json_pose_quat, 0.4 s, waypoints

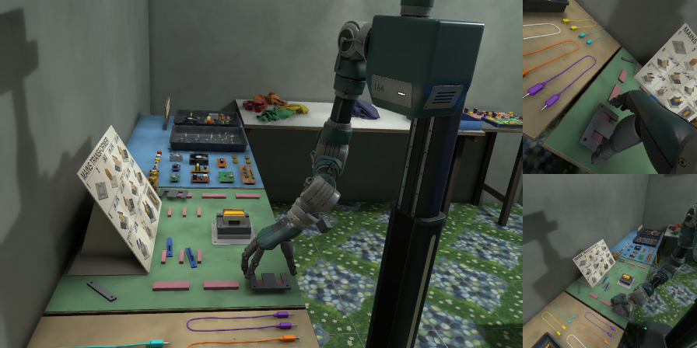R 398 18 42, 0 -1 -100, 95 -31 1, 96, tips 15 -10 124, 21 103 125, 4 105 125, -12 105 122, -28 103 103. Base. Camera 897 803 644, -47 -81 -35, -88 48 7
{"arm": {"position": [0.398, 0.018, 0.042], "rotation": [0.004, 0.810, 0.587, 0.000], "gripper": 0.096, "thumb": [0.015, -0.010, 0.124], "index": [0.021, 0.103, 0.125], "middle": [0.004, 0.105, 0.125], "ring": [-0.012, 0.105, 0.122], "little": [-0.028, 0.103, 0.103]}, "base": [0.000, 0.000, 0.000]}

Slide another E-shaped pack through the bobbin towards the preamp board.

{"arm": {"position": [0.399, 0.021, 0.019], "rotation": [0.004, 0.807, 0.590, -0.001], "thumb": [0.015, -0.010, 0.123], "index": [0.021, 0.104, 0.124], "ring": [-0.012, 0.104, 0.122]}}
